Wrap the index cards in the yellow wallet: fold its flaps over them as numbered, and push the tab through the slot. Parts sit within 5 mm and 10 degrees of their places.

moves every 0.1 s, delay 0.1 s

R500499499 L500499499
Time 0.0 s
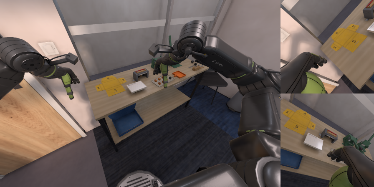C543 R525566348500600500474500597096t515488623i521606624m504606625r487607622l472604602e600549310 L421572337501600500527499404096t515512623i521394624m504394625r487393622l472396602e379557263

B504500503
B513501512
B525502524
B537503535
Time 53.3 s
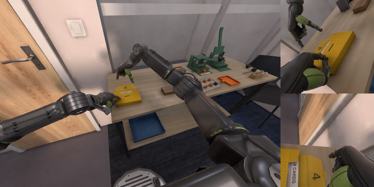C543 R475591383500600500406500535071t515488623i515605624m506543576r490540570l479539561e550565327 L460605335506598517467518407000t533422594i529390622m506460564r490462558l478463555e383570266

R500501501500504500500t500511501 L501501499i500501500
R500503503500507500500t500513500i500487499 L501502499
R501504505500510500500t500511495i500487489
R501505505500512500500t500512489i501485483e502499501
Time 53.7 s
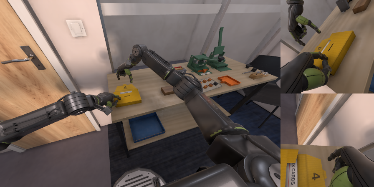C543 R475592384500600500409500542051t515501624i515591624m506544574r490540566l478539559e550565327 L460605335506598517467518407000t533422594i529390621m506460564r490462558l478463555e383570266

R500506506500513500500t500512484i501489485
R500505506500513500500t500511487i501492493
R499506506500513500500t500508492i500497498
R499506506500514500500t500503497i500497499 Li500502501
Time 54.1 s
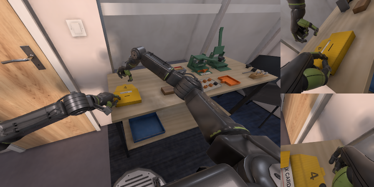C543 R475595387500600500420501559028t516517608i516575608m506544574r490540566l478539559e551565327 L460605335506598517467518407000t533422594i529390621m506460564r490462558l478463555e383570266

R500506506500514500500t500502499
R500506507500513500500t501503499i501496499m500500499r500500499 Li500503501
R499506507500513500500t501502500i500499500m500499500r499500500
R499506507500513500500t500503499i500497499m500500499 Li500503501
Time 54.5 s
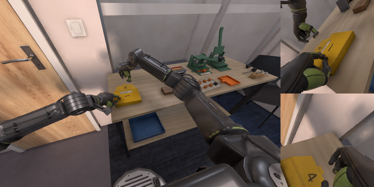C543 R475598390500600499434501575022t516520606i517572607m506544574r490540566l478539559e548566327 L460605335506598517467518407000t533422594i529390621m506460564r490462558l478463555e383570266

R499506507500513500500t500500501i500501501m500500501r500500501
R499506506500513500500t500502500i500497500m500500499r500500499
R499508506500512499500t500499501i499502501m500500501r501500500 Li500503502
R500511505500510499500i500502500
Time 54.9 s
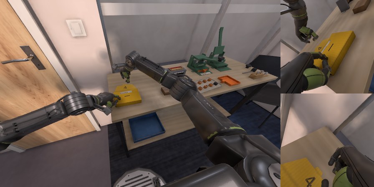C543 R474602394500600499450501587020t516522606i517570607m506543574r490540566l478539559e545566326 L460605335506598517467518407000t533422594i529390621m506460564r490462558l478463555e383570266

R500514502500506500500t500499500r500500501
R500516501 Li500502501
R501515500 Li500503501
R501512499500500500500
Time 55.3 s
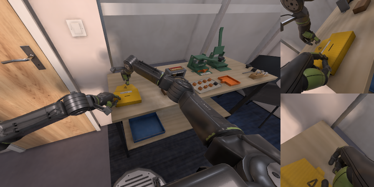C543 R474608395501600498457502590022t516521606i517573607m506543575r490540566l478539559e543569326 L460605335506598517467518407000t533422594i529390622m506460564r490462558l478463555e383570266

R501509499
R501507498 Li500501500
R501506498
R501504498
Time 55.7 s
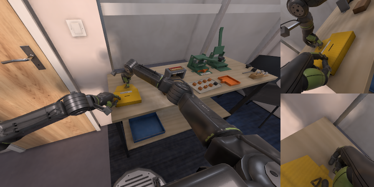C543 R474612395501600499457502590022t516521606i517573607m506543575r490540566l478539559e544571325 L460605335506598517467518407000t533422594i529390621m506460564r490462558l478463555e383570266

Li500502501
Ri500499501
Li500503501
Rt501499501
R501503497
R501503492t501499501e505500501 L501502500
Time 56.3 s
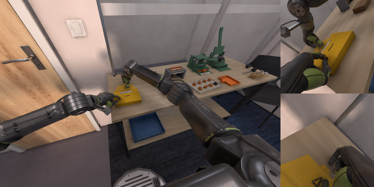C543 R474612394500600499457501590022t516521606i517573607m506543575r490540566l478539559e544571326 L460605335506598517467518407000t533422594i529390621m506460564r490462558l478463555e383570266

R502503489500501500500i499500501
R503503490 Li500503501
R502503493t501499502
R502503495501500501500
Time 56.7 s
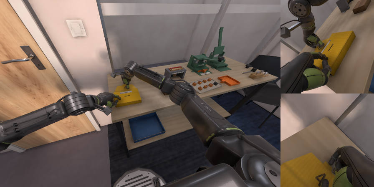C543 R474612391500600500458500591022t517522606i516574608m506543575r490540566l478539559e547572326 L460605336506598517467519407000t533422594i529390621m506460564r490462558l478463555e383570266

R502503496504500502500t500498501i500498500
R502502496507500503500
R502502496508500504500
R502501496509500504500i500496499
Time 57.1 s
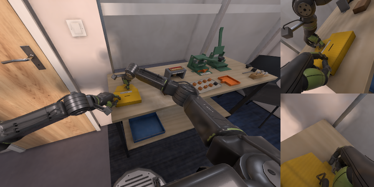C543 R474612391495599511458488590021t516523606i516575609m506543575r490540566l478539559e552574325 L460605335506598518467519407000t533422594i529390621m506460564r490462558l478463555e383570266

R502501495508500504500t501496502i501496498
R502501494503500502500t501495502i500498499 L500502499
R502502494498500499500t501495502i500501499
R502503494495500498500t501495502i500501500
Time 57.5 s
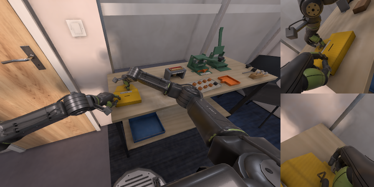C543 R475611390493599514458484589020t517522606i517571607m506543575r490540566l478539559e555576325 L460605336506598518467519407000t533422594i529390621m506460564r490462558l478463555e383570266

R502503493494500497500i500501500
R502503493494500497500t501495502
R501503494493500497500
R501503496492500496500
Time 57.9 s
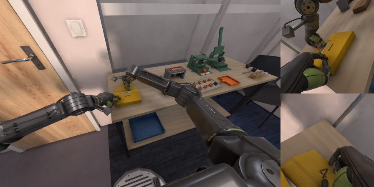C543 R475612387497600505458495590022t517521607i517572607m506543575r490540566l478539559e553574325 L460605336506598518467519407000t533422594i529390621m506460564r490462558l478463555e383570266

R503501500494500497500t500496501
R508498504t500497501
R513497509 Li499504502
R515498515500500500500t499500500
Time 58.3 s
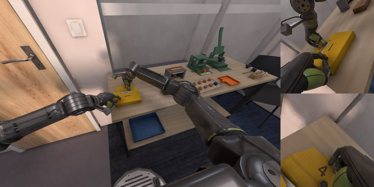C543 R478612389500600499458501591025t517518608i517572607m506543575r490540566l478539559e552573326 L460605335506598518467519407000t533422594i529390621m506460564r490462558l478463555e383570266

R511498514t500503499
R505498507
Rt500503499
hold
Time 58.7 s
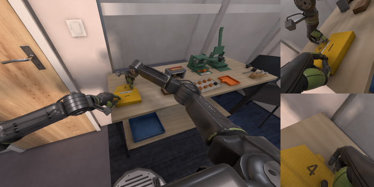C543 R481611392500600499458501591022t517521607i517572607m506543575r490540566l478539559e552572326 L460605335506598518467519408000t533422594i529390622m506460564r490462558l478463555e383570266

hold
R497499506499499499500 Li500503501
R492499511
R485499506499499500500
R481500498 Li500504501
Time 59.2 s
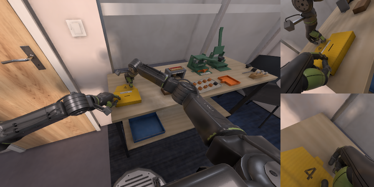C543 R479612395501600497457503590022t517521607i517572607m506543575r490540566l478539559e546570326 L460605335506598518467519407000t533422594i529390621m506460564r490462558l478463555e383570266

R486502495500500500500
R494504494e497499500
R500503493
R502502492 Li499504501
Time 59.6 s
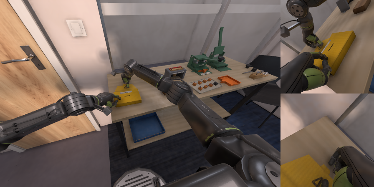C543 R474612394501600497456503590021t516521606i517572607m506543575r490540566l478539559e544570326 L460605335506598518467519407000t533422594i529390621m506460564r490462558l478463555e383570266

R503502492
R503502493i500500501
R502502495t500499500
Rt500498500i500499501 Li499505502
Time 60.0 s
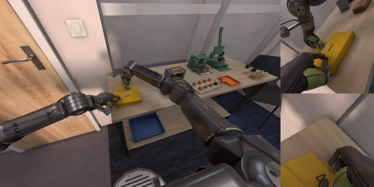C543 R474612391501600498456502590022t517522606i516574607m506543575r490540566l478539559e546571326 L460606335506598517467519407000t533422594i529390621m506460564r490462558l478463555e383570266

Rt500499500
hold
Ri500497500
R502502497
R503502496500500500500 L500503499
R503503496502500501500 Li499505502
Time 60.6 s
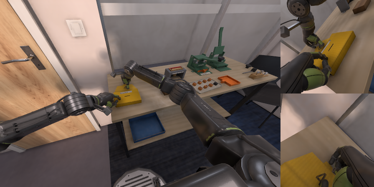C543 R474612391501600498456502590024t517521606i516575608m506543575r490540566l478539559e547571326 L460605335506598518467519408000t533422594i529390621m506460564r490462558l478463555e383570266

R503503496504500502500i501495500
R502502496506500503500t500501500i501497500
R502501496508500503500t500505499i501493497m500500498r500500498l501500499
R502501497508500504500t501509498i502489495m500500497r500500497l501501497
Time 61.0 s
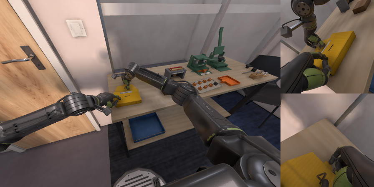C543 R474612391497600506457494590023t517522605i516576609m506543575r490540566l478539559e552574325 L460605335506598518467519408000t533422594i529390621m506460564r490462558l478463555e383570266

R502501497506500503500t501513497i503484493m500500497
R501501497504499502500m500500497r500500497l501500497
Rt501505500i502490497m500500497r500500497l500500498 Li500503502
Rt500498501i500498501m500500497l500500498 L500504500
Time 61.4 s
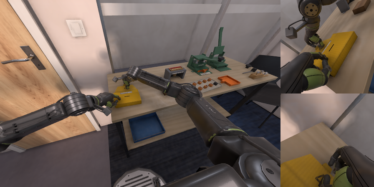C543 R474611391493599514457484589006t517534603i518565603m506543571r490540563l479539556e555576325 L460605335506598518467519408000t533422594i528392622m506460564r490462558l478463555e383570266

Rt500494502i499504504m500500497r500500497l500501498
Rt499492502i498506504m500500497l501501498 Li500502501
Rt499490503i498511505m500500506r500500503l500500502
Rt499492502i498511505m500500506
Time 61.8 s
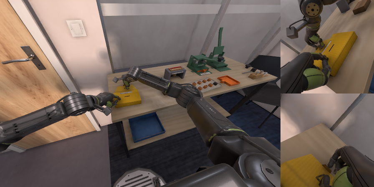C543 R474611391493599514457484589012t517527605i518566604m506543567r490540560l479540553e555576325 L460605336507598518467520408000t533422594i529392623m506460564r490462558l478463555e383571266

Ri498509504m500500506r500500503
Ri499502501r500500502l500500502
R502503499495501498500t501496501i500498500r500500502
R502502500490501495500i501497499l500500502 Li499501500
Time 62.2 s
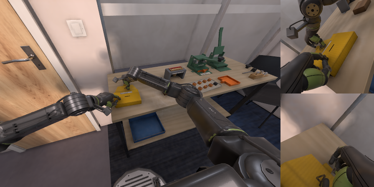C543 R474612391494599513457485589021t516524606i516576609m506543574r490540564l478540557e554575325 L460605336507598518467520408000t533422594i529392623m506460564r490462558l478463555e383571266

R502501499489500494500t501495501r500500502l500500502
R502501498490499495500i500499499
Li499501500
R502499499498500499500i500499500l501499501
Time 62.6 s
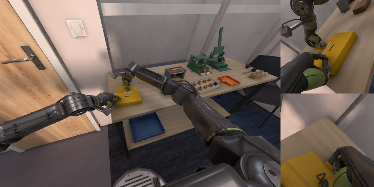C543 R475612390501600497456503590024t517519606i517573608m506543574r490540566l478540559e548572326 L460605336507598518467520408000t533422594i529392622m506460564r490462558l478463555e383571266

Rt500501500
Rt500502500 Li499500500
hold
Ri500499500
hold
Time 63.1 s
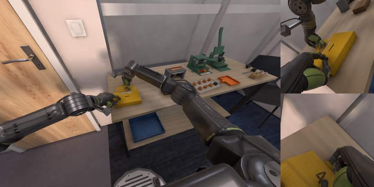C543 R476612389502600497456504590022t517521606i517573608m506543574r490540566l479539560e548571326 L460606336507598518467519408000t533422594i529391621m506460564r490462558l478463555e383571266

R501500500
hold
Li499500500
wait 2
R502498498499503500500 Li499501501
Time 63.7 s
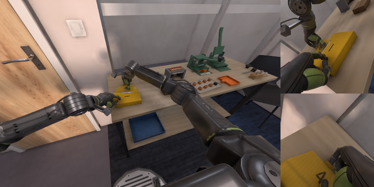C543 R476612390502600497456504590022t517521606i517572607m506543574r490540566l479539560e548572326 L460606336507598518467519408000t533422594i529390621m506460564r490462558l478463555e383571266

R502496495498505499500
R502496493
R501497493499501500500i500500501 Li500501501
R502499494
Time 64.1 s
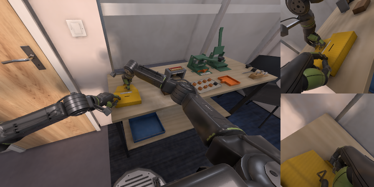C543 R476611387502600495460506592022t517521606i516573608m506543574r490540566l479539560e549571326 L460606336507598518467519408000t533422594i528390621m506460564r490462558l478463555e383571266

R502500494500500500500i500499500
R502501493
R502502493i501495498
R501502493i501492497 Li500501500
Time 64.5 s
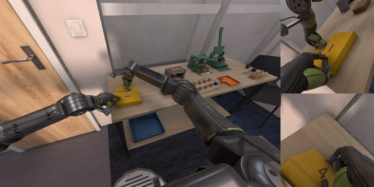C543 R477611385502600495461506592025t517521607i515579609m506543574r490540566l479539560e551572326 L460606335507598518467519408000t533422594i529390622m506460564r490462558l478463555e383571266

R501503494i502490497 Li499500500
R504499498i502491497 Li499501500
R509496501500500500500i502491497
R513495506502500501500i501492498e511496501 Li499502501
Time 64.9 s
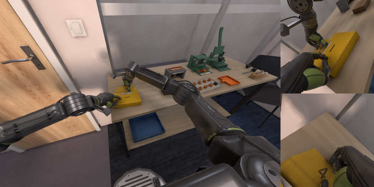C543 R478612385502600495461506592023t517521607i517574607m506543574r490540566l479539560e552572326 L460606335507598518467519408000t533422594i529389621m506460564r490462558l478463555e383571266

R515498510 L500502500498499501500
R510500513502499501500 L500502500i498503501
R504502513502500501500i500501501
R500501508i499504502 Li498503501
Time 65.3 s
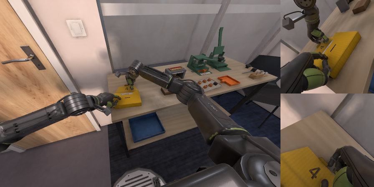C543 R483612390501600498461502592019t517521606i517567606m506543574r490540566l479539560e555571326 L460606335506598518467519408000t533422594i529389621m506460564r490462558l478463555e383571266

R500500503501500500500i499505502 Li498504501
hold
R501499499i500502500 Li498504502
hold
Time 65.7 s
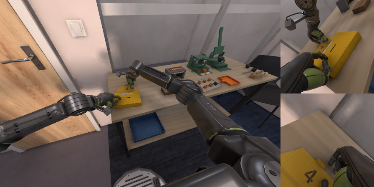C543 R483612391501600498461502592022t517521606i517572608m506543574r490540566l479539560e554572326 L460606335506598518467519408000t533422594i529389620m506460564r490462558l478463555e383571266

R502499498499502500500 Li498505502
R501499497497504499500 Li498504502
R493499497497503499500 Li498504502
R484499496497501499500
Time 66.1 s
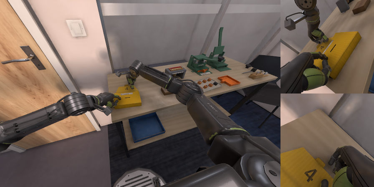C543 R483612390501600496464504593022t517521606i517573608m506543574r490540566l479539560e552571326 L460606336506598518467519408000t533422594i529390621m506460564r490462558l478463555e383570266

R487500493498500499500
R495500490499500499500
R501498490 Li498504501
R502496492
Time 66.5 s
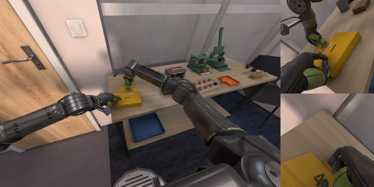C543 R478612387503600493465507593022t517521606i517573608m506543574r490540566l479539560e550571326 L460606335507598518467519408000t533422594i529389621m506460564r490462558l478463555e383570266

R501496493 L499503501i498504501
R501497493
R501498493 L499503501i498504502
R501500493
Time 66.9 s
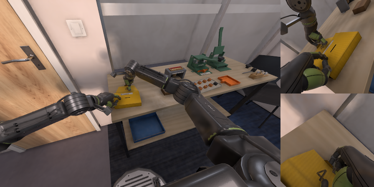C543 R479611384502600493465507593023t517521606i517574608m506543574r490540566l479539560e552571326 L460606336507598518467519408000t533422594i529390621m506460564r490462558l478463555e383571266

R501500495i500497499
Ri501495499
Ri501493498
Ri501492498
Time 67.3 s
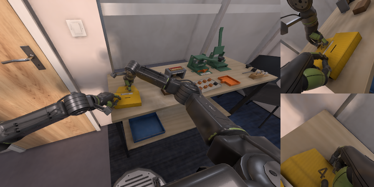C543 R479611383502600493465507593024t517521606i516577609m506543574r490540566l479539560e553571326 L460605336507598518467519408000t533422594i529391622m506460564r490462558l478463555e383571266

Ri501491498 Li497503501
Ri501491498 Li497502500
R500500497i502490497
hold
Ri502491497 Li498502501
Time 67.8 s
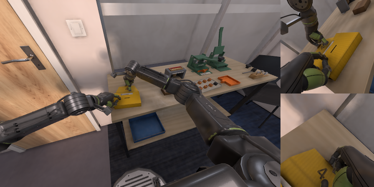C543 R479611383502600493465507593023t517521606i516575608m506543574r490540566l479539560e553571326 L460605336507598518467519408000t533422594i528392621m506460564r490462558l478463555e383570266

Li499501501
Ri502491497
hold
R499501500499502500500i502490497
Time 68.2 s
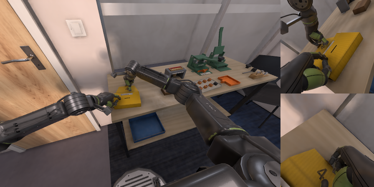C543 R479611383502600493465507594023t517521606i516574608m506543574r490540566l479539560e553571326 L460605336507598518467519408000t533422594i528391622m506460564r490462558l478463555e383571266

R499501504499504500500 Li499501501
R499500507500503500500i501492497
R500498508i500495498 Li499501500
R500496506i500499500 Li499501500
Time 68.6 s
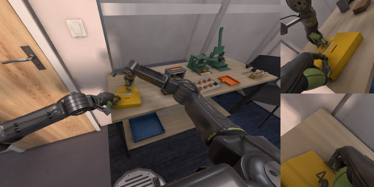C543 R479611386502600492469508595018t517521606i518566605m506543574r490540566l479539560e550571326 L460605336507598518467519408000t533422594i529391622m506460564r490462558l478463555e383571266

R500495502i499504502
Ri499506502
Ri499506502
Li499501501
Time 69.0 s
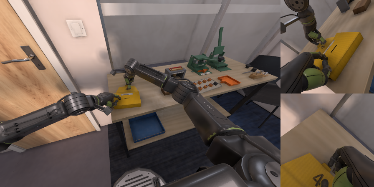C543 R479610387502600493469508595020t517521606i517570607m506543574r490540566l479539560e550570326 L460606336507598518467519408000t533422594i529390621m506460564r490462558l478463555e383571266

hold
hold
R501501499
R502502499
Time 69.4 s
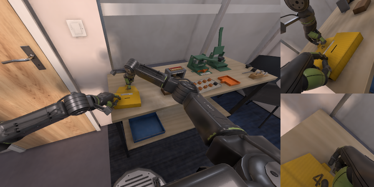C543 R479610387502600493469508595022t517521606i517572608m506543574r490540566l479539560e550570326 L460606336507598518467519408000t533422594i529390621m506460564r490462558l478463555e383571266

R502501498
R501499496
R501498495
R501497495
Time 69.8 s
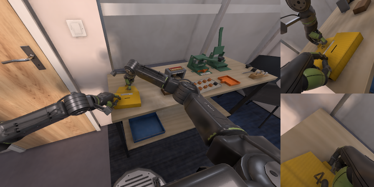C543 R480610386502600493469508595022t517521606i517572608m506543574r490540566l479539560e551571326 L460606336507598518467519408000t533422594i529390621m506460564r490462558l478463555e383571266

R501497494
R501498494
R502499494
R501499494
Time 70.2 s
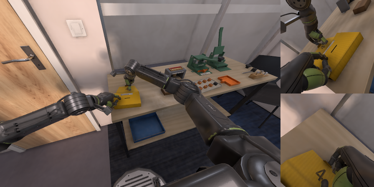C543 R480610383502600493469507595022t517521606i516574608m506543574r490540566l479539560e552571326 L460606336507598518467519408000t533422594i529390621m506460564r490462558l478463555e383571266

R501500495i500499499
R501501496i500498499
R501502497e501498501 Li499501500
R501502498i500498499
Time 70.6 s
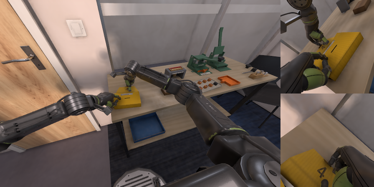C543 R480610382502600493469508595022t517521607i516573607m506543574r490540566l479539560e553571326 L460606336507598518467519408000t533422594i529390621m506460564r490462558l478463555e383571266

hold
R500500499
Ri500499500 Li499502501
hold
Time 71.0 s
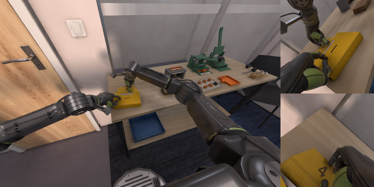C543 R480611382502600493469508595022t517521606i517572607m506543574r490540566l479539560e554571326 L460606336507598518467519408000t533422594i529390621m506460564r490462558l478463555e383571266

Ri500499501
hold
Ri500500501
hold
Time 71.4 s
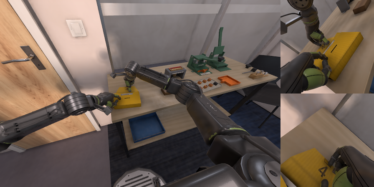C543 R480611382502600493469508595021t517521606i517572608m506543574r490540566l479539560e554571326 L460606336507598518467519408000t533422594i529390621m506460564r490462558l478463555e383571266

hold
R501501500
R501503500i500501500
R501504500 Li499502502
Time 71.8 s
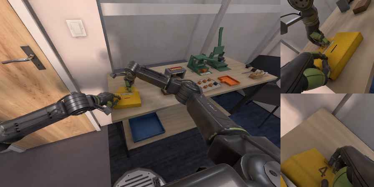C543 R480611382502600493469508595021t517521606i517572608m506543574r490540566l479539560e554572326 L460606336507598518467519408000t533422594i529390621m506460564r490462558l478463555e383571266

R501504500
Li499503501
Ri499502501 Li499504501
R502500500
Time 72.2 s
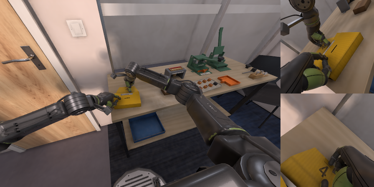C543 R480612382502600493469507595021t517521606i517571606m506543574r490540566l479539560e554572326 L460605336507598518467519408000t533422594i529390622m506460564r490462558l478463555e383571267

R504497501500501500500i499503502 Li499502501
R508495505502501500500
R511495508
R513499509502500501500
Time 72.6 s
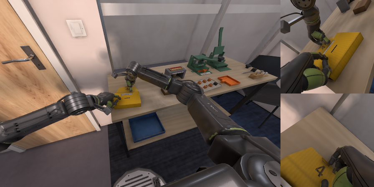C543 R483611384502600495470506595023t517521606i516574608m506543574r490540566l479539560e556571326 L460605336507598518467519408000t533422594i529390622m506460564r490462558l478463555e383571266

R513503510502500501500i500499500
R509503507i500499499 Li499502500
hold
hold
